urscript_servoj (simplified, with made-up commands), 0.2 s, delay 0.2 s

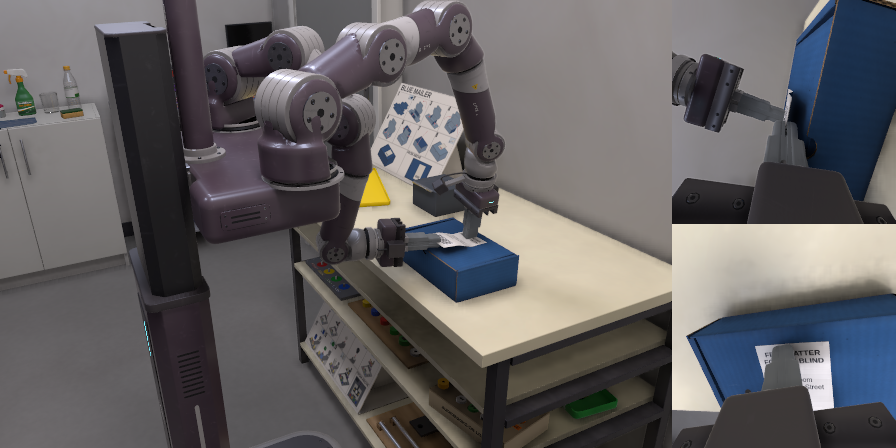R joints -14 67 1 87 30 21 -13, 508 -34 87, 5 20 -98, -1 -98 -20, 0. L joints -52 73 52 71 39 -98 -79, 410 -35 88, 97 -23 -8, -8 0 -100, 0. Torso joints 787. Base. Camera -246 -1017 635, 37 84 -39, 91 -41 -4
right: servoj([-0.2454, 1.1740, 0.0231, 1.5182, 0.5313, 0.3752, -0.2305])
right: rq_move(255)
left: servoj([-0.9117, 1.2821, 0.9078, 1.2409, 0.6856, -1.7181, -1.3739])
left: rq_move(255)
set_torso([0.787])
set_base([0.000, 0.000, 0.0000])

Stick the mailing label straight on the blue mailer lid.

right: servoj([-0.2444, 1.1844, 0.0240, 1.5095, 0.5343, 0.3749, -0.2342])
right: rq_move(254)
left: servoj([-0.9094, 1.2656, 0.9124, 1.2553, 0.6833, -1.7192, -1.3728])
left: rq_move(222)
set_base([0.000, 0.000, -0.0001])
